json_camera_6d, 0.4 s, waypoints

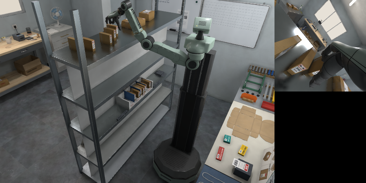R -209 -584 1776, -2 59 81, -87 -41 28, 86, tips 20 -9 149, 27 50 77, 5 141 148, -13 45 71. Base. Camera 1440, 1 -81 -58
{"arm": {"position": [-0.209, -0.584, 1.776], "rotation": [-0.495, 0.698, -0.518, -0.869, -0.412, 0.275], "gripper": 0.086, "thumb": [0.020, -0.009, 0.149], "index": [0.027, 0.050, 0.077], "middle": [0.005, 0.141, 0.148], "ring": [-0.013, 0.045, 0.071]}, "base": [0.000, 0.000, 0.000]}

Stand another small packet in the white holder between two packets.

{"arm": {"position": [-0.212, -0.581, 1.774], "rotation": [-0.495, 0.698, -0.518, -0.869, -0.411, 0.276], "gripper": 0.085, "thumb": [0.020, -0.009, 0.149], "index": [0.027, 0.050, 0.078], "middle": [0.005, 0.140, 0.148], "ring": [-0.013, 0.045, 0.071]}, "base": [0.000, 0.000, 0.000]}
